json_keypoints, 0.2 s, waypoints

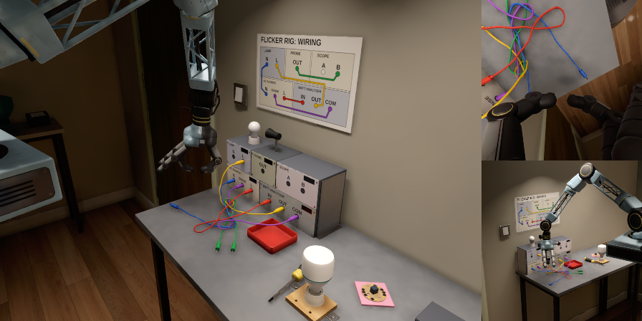R 700 117 134, -9 9 -99, -72 68 13, 17, tips 0 -21 158, 30 125 157, 0 19 160, -30 125 157. Base. Camera -19 -688 620, 71 59 -38, 64 -77 -1
{"arm": {"points": [710.6, 106.3, 253.0, 713.0, 104.7, 131.6, 686.3, 130.0, 136.4], "thumb": [0.0, -21.2, 157.7], "index": [30.3, 124.7, 157.0], "middle": [0.0, 19.2, 159.8], "ring": [-30.3, 124.8, 156.9]}, "base": [0.0, 0.0, 0.000]}

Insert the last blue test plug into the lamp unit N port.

{"arm": {"points": [698.2, 119.0, 238.5, 698.7, 118.7, 117.1, 668.0, 139.4, 122.6], "thumb": [0.0, -21.6, 157.8], "index": [30.3, 125.0, 156.7], "middle": [0.0, 19.3, 159.8], "ring": [-30.3, 125.1, 157.0]}, "base": [-0.1, 0.0, 0.000]}
